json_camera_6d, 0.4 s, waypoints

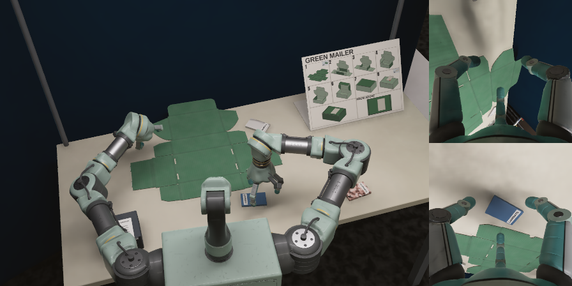R 161 169 1722, 4 71 70, -100 6 0, 97, tips 0 -56 146, 48 28 147, -49 28 147. L -264 -41 1894, 1 7 100, -67 -74 6, 80, tips 0 49 147, 42 -24 147, -41 -24 147. Base. Camera 1409, -4 -71 -70
{"right": {"position": [0.161, 0.169, 1.722], "rotation": [0.046, 0.699, -0.714, -0.998, 0.064, -0.002], "gripper": 0.097, "thumb": [0.000, -0.056, 0.146], "index": [0.048, 0.028, 0.147], "middle": [-0.049, 0.028, 0.147]}, "left": {"position": [-0.264, -0.041, 1.894], "rotation": [-0.746, 0.664, -0.046, -0.666, -0.744, 0.059], "gripper": 0.080, "thumb": [0.000, 0.049, 0.147], "index": [0.042, -0.024, 0.147], "middle": [-0.041, -0.024, 0.147]}, "base": [0.000, 0.000, 0.000]}

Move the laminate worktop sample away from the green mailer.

{"right": {"position": [0.152, 0.189, 1.767], "rotation": [0.047, 0.701, -0.712, -0.998, 0.064, -0.002], "gripper": 0.097, "thumb": [0.000, -0.056, 0.146], "index": [0.049, 0.029, 0.147], "middle": [-0.049, 0.028, 0.147]}, "left": {"position": [-0.264, -0.041, 1.894], "rotation": [-0.746, 0.664, -0.046, -0.666, -0.744, 0.058], "gripper": 0.081, "thumb": [0.000, 0.049, 0.147], "index": [0.043, -0.025, 0.147], "middle": [-0.041, -0.025, 0.147]}, "base": [0.001, -0.001, -0.001]}
